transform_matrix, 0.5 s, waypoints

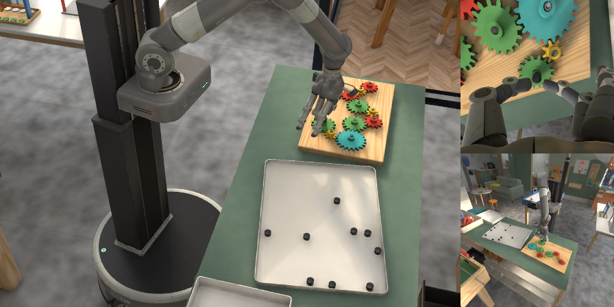R 515 321 70, -1 -3 -100, -21 -98 3, 19, tips 0 -22 158, 30 113 166, 0 20 160, -30 113 166. Base. Camera 950 -1252 1350, -34 66 -67, 89 46 0
matrix: 0.978 -0.210 -0.009 0.515 -0.210 -0.977 -0.034 0.321 -0.001 0.035 -0.999 0.070; gripper: 0.019; thumb: 0.000 -0.022 0.158; index: 0.030 0.113 0.166; middle: 0.000 0.020 0.160; ring: -0.030 0.113 0.166
base: 0.000 0.000 0.000

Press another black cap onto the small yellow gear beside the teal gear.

matrix: 0.978 -0.209 -0.009 0.536 -0.210 -0.977 -0.034 0.240 -0.002 0.035 -0.999 0.104; index: 0.030 0.125 0.157; ring: -0.030 0.124 0.157
